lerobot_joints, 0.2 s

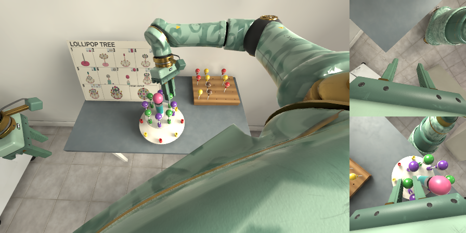R joints 77 44 -84 94 -122 118 -12, 408 -216 202, -39 9 -92, -34 91 24, 24. L joints 103 47 -111 111 116 -88 -1, 432 219 233, 0 0 -100, -100 -2 0, 48. Torso joints 399. Base. Head -33 60. Camera 102 -37 639, 42 -28 -86, -55 -83 0
{"right_j1.pos": 76.5, "right_j2.pos": 43.7, "right_j3.pos": -83.7, "right_j4.pos": 93.6, "right_j5.pos": -121.6, "right_j6.pos": 117.5, "right_j7.pos": -12.3, "right_grip.pos": 22, "left_j1.pos": 102.7, "left_j2.pos": 47.2, "left_j3.pos": -111.3, "left_j4.pos": 110.8, "left_j5.pos": 115.7, "left_j6.pos": -87.7, "left_j7.pos": -0.6, "left_grip.pos": 44, "t1.pos": 398.7, "forward.pos": 0.0, "left.pos": 0.0, "turn_left.pos": 0.0, "pan.pos": -33.4, "tilt.pos": 59.6}

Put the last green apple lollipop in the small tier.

{"right_j1.pos": 76.5, "right_j2.pos": 43.5, "right_j3.pos": -83.8, "right_j4.pos": 93.4, "right_j5.pos": -121.6, "right_j6.pos": 117.5, "right_j7.pos": -12.3, "right_grip.pos": 36, "left_j1.pos": 102.7, "left_j2.pos": 47.2, "left_j3.pos": -111.3, "left_j4.pos": 110.8, "left_j5.pos": 115.7, "left_j6.pos": -87.7, "left_j7.pos": -0.6, "left_grip.pos": 44, "t1.pos": 398.7, "forward.pos": 0.0, "left.pos": -0.1, "turn_left.pos": 0.0, "pan.pos": -33.2, "tilt.pos": 59.7}
